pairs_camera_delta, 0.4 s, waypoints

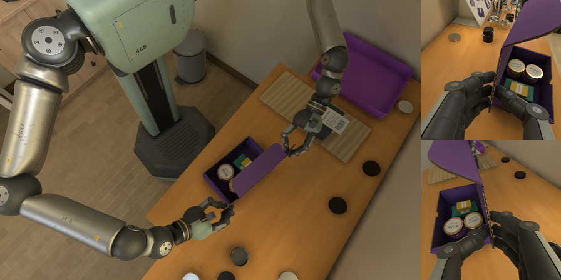R 43 214 763, 74 -16 65, 46 83 -32, 0, tips 0 -9 144, 23 5 146, 0 6 146, -23 7 146. L 268 37 834, -42 87 25, -86 -47 18, 0, tips 0 12 143, 23 -1 145, 0 -3 145, -23 -4 146. Base. Camera 957, 0 -36 -93

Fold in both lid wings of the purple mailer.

R: position x=-6 y=-12 z=+4 rotation rx=+0.2 ry=+6.8 rz=+16.0 grip=+1 thumb thumb_x=+0 thumb_y=+19 thumb_z=-10 index index_x=+0 index_y=-12 index_z=-5 middle middle_x=+0 middle_y=-8 middle_z=-3 ring ring_x=+0 ring_y=-11 ring_z=-6 | L: position x=-15 y=-6 z=+2 rotation rx=-0.1 ry=-6.5 rz=-16.1 thumb thumb_x=+0 thumb_y=-16 thumb_z=-8 index index_x=+0 index_y=+8 index_z=-4 middle middle_x=+0 middle_y=+7 middle_z=-4 ring ring_x=+0 ring_y=+13 ring_z=-6 | base forward=+0 left=+0 turn_left=+0.0
